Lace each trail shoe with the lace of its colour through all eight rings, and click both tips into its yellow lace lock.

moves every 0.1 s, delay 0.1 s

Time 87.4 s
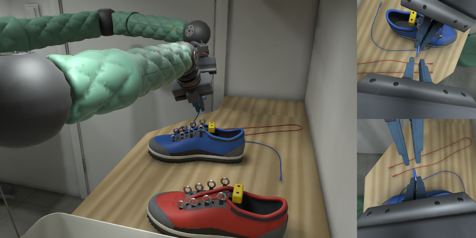C523 R512590477528583548596476487004e444531335 L513585487503588452401510513014e416532597

L499506491
L499509489499499500500
L498509490
L498504495
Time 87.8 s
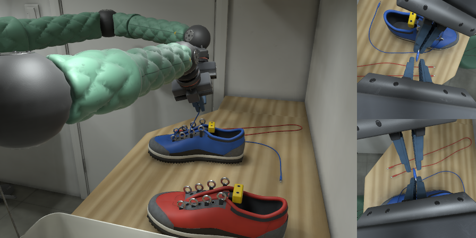C523 R512590476528583548596476487004e444531335 L513589484503587451401510512014e417534596

hold
L499498499
L499498499500500500486
hold
hold
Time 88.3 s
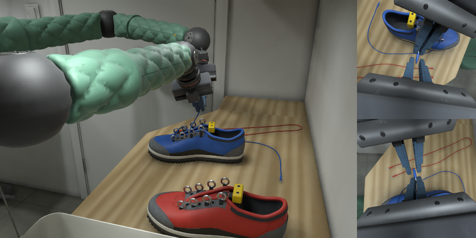C523 R512590477528583548596476487004e444531335 L513590483503587451401510512014e418534595

hold
R499498499
hold
R499498499500500500510
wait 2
